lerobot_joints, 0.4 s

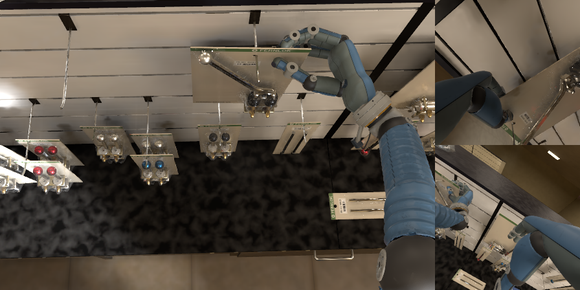R joints 145 37 56 108 97 64 -114, 665 -184 1470, 0 0 -100, 100 0 0, 154, tips 26 -17 196, 37 167 199, 7 168 200, -22 168 194. L joints 112 -12 13 64 58 74 -130, 954 305 1347, 22 98 2, -97 22 -9, 0, tips 27 -64 197, 37 -89 199, 7 -88 199, -22 -88 192. Torso joints 493. Camera 440 483 2257, 31 -2 -95, -3 -100 1
{"right_j1.pos": 145.0, "right_j2.pos": 36.6, "right_j3.pos": 55.8, "right_j4.pos": 108.1, "right_j5.pos": 97.0, "right_j6.pos": 63.7, "right_j7.pos": -114.4, "right_grip.pos": 100, "right_thumb_x.pos": 26.4, "right_thumb_y.pos": -17.3, "right_thumb_z.pos": 196.4, "right_index_x.pos": 37.1, "right_index_y.pos": 167.0, "right_index_z.pos": 198.5, "right_middle_x.pos": 7.0, "right_middle_y.pos": 167.8, "right_middle_z.pos": 199.6, "right_ring_x.pos": -22.1, "right_ring_y.pos": 168.4, "right_ring_z.pos": 193.7, "left_j1.pos": 111.6, "left_j2.pos": -11.8, "left_j3.pos": 13.3, "left_j4.pos": 64.4, "left_j5.pos": 57.6, "left_j6.pos": 74.2, "left_j7.pos": -129.8, "left_grip.pos": 0, "left_thumb_x.pos": 26.7, "left_thumb_y.pos": -64.0, "left_thumb_z.pos": 197.4, "left_index_x.pos": 36.8, "left_index_y.pos": -89.0, "left_index_z.pos": 198.8, "left_middle_x.pos": 7.3, "left_middle_y.pos": -88.0, "left_middle_z.pos": 199.4, "left_ring_x.pos": -21.5, "left_ring_y.pos": -88.5, "left_ring_z.pos": 192.2, "t1.pos": 493.3}

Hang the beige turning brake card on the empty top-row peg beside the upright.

{"right_j1.pos": 145.0, "right_j2.pos": 36.6, "right_j3.pos": 55.8, "right_j4.pos": 108.1, "right_j5.pos": 97.0, "right_j6.pos": 63.7, "right_j7.pos": -114.4, "right_grip.pos": 100, "right_thumb_x.pos": 26.3, "right_thumb_y.pos": -17.3, "right_thumb_z.pos": 196.4, "right_index_x.pos": 37.1, "right_index_y.pos": 167.0, "right_index_z.pos": 198.5, "right_middle_x.pos": 7.0, "right_middle_y.pos": 167.8, "right_middle_z.pos": 199.6, "right_ring_x.pos": -22.1, "right_ring_y.pos": 168.4, "right_ring_z.pos": 193.7, "left_j1.pos": 111.5, "left_j2.pos": -11.9, "left_j3.pos": 13.3, "left_j4.pos": 64.4, "left_j5.pos": 57.5, "left_j6.pos": 74.2, "left_j7.pos": -129.7, "left_grip.pos": 10, "left_thumb_x.pos": 25.9, "left_thumb_y.pos": -53.2, "left_thumb_z.pos": 197.6, "left_index_x.pos": 36.8, "left_index_y.pos": -98.3, "left_index_z.pos": 198.8, "left_middle_x.pos": 7.1, "left_middle_y.pos": -97.8, "left_middle_z.pos": 199.5, "left_ring_x.pos": -21.5, "left_ring_y.pos": -98.4, "left_ring_z.pos": 192.2, "t1.pos": 493.3}
